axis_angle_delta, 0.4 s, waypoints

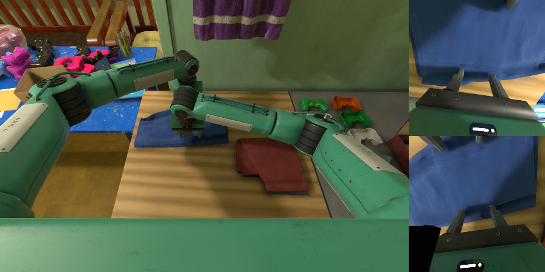R 544 56 817, 14 0 -99, 0 -100 0, 60. L 687 64 817, -1 0 -100, -1 100 0, 61. Base. Head 0 56. Camera 128 1 1429, 56 0 -83, 0 -100 0

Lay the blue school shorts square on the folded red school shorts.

right position: 0.2 0.2 -1.8
left position: -0.5 0.2 -1.9
base: 0.0 0.0 0.0
